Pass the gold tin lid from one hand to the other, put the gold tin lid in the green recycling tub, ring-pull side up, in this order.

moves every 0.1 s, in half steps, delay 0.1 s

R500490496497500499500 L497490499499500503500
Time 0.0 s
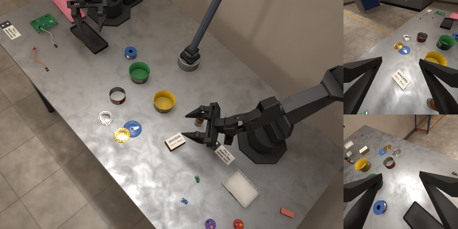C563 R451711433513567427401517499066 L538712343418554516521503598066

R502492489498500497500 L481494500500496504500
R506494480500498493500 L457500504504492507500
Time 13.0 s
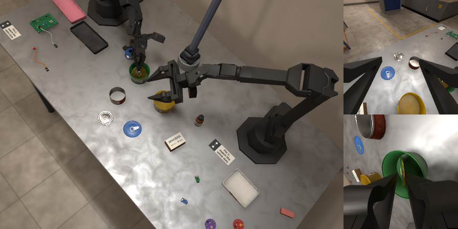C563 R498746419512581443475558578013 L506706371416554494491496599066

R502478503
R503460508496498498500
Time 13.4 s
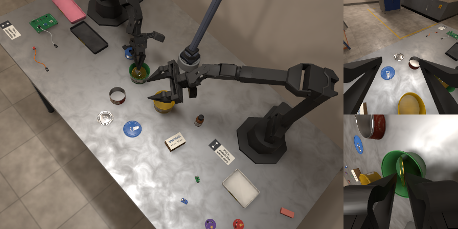C563 R498744420512581443474558577013 L506706371416554494490496599066

R498406523494502494500
R497386525494502494524
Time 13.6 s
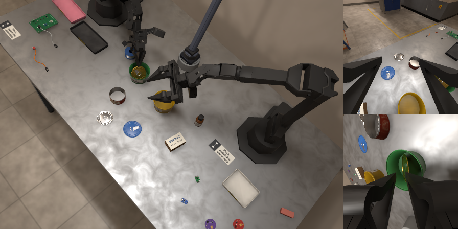C563 R497738422513581443474558577017 L506706371416554494490496599066

R496374531
R497372533494500494540
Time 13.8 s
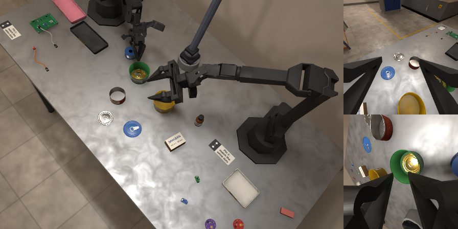C563 R497730425512581443474558577035 L506706371416554494490496599066

R499392532
R500416526
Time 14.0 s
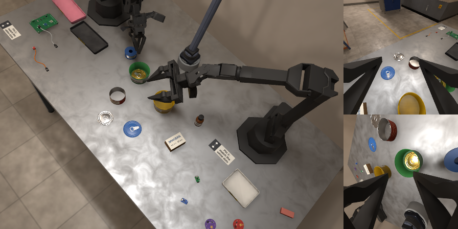C563 R496722428513581442475559577053 L506706371416554494490496599066

R503442515
hold
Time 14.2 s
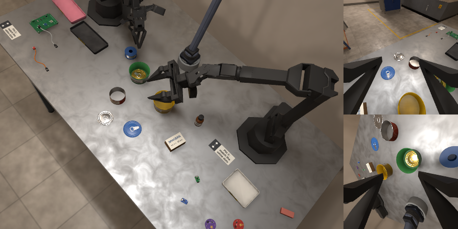C563 R496719430513581443475559577066 L506706371416554494490496599066

hold
hold
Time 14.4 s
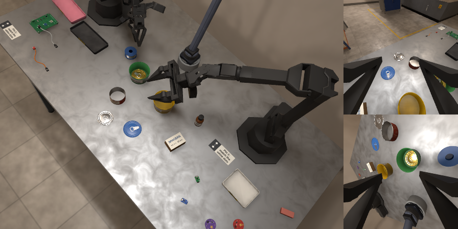C563 R496718430513581443475558577066 L506706371416554494490496599066

hold
hold
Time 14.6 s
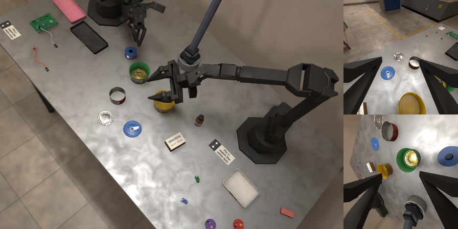C563 R496718430513581443475558577066 L506706371416554494490496599066

hold
hold
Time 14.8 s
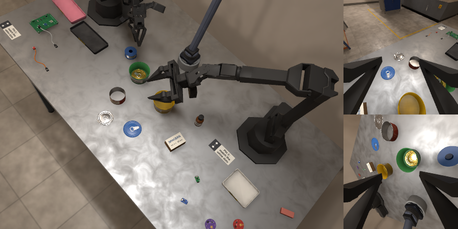C563 R496718430513581443475558577066 L506706371416554494490496599066

hold
hold
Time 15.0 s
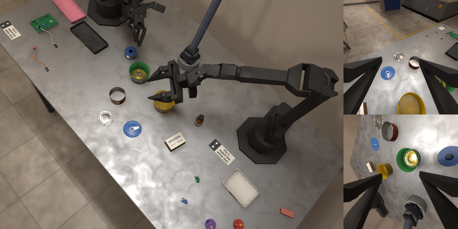C563 R496718430513581443475558577066 L506706371416554494490496599066

hold
hold
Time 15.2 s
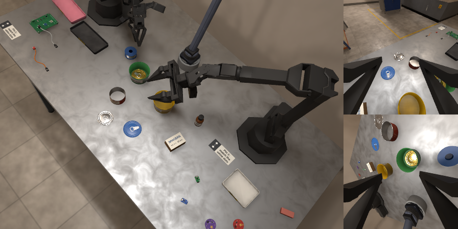C563 R496718430513581443475558577066 L506706371416554494490496599066

done
